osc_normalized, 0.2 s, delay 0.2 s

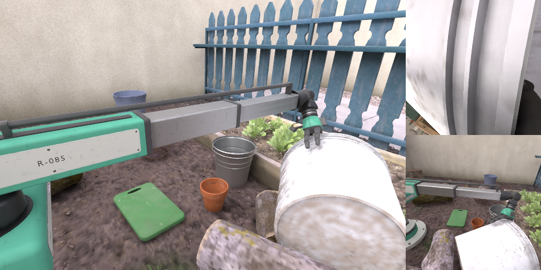R 1046 -110 454, -29 -59 -75, 86 19 -48, 75, tips 18 -99 131, 18 -8 135, -18 -7 135, -18 -103 128. Camera 222 -512 849, 51 77 -38, 84 -55 1

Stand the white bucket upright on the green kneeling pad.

[-0.088, -0.004, 0.062, -0.104, 0.000, -0.048, -0.22, 0.000, 0.000, 0.000, 0.000, 0.009, 0.000, 0.000, 0.007, 0.006, 0.000, 0.000, 0.000]
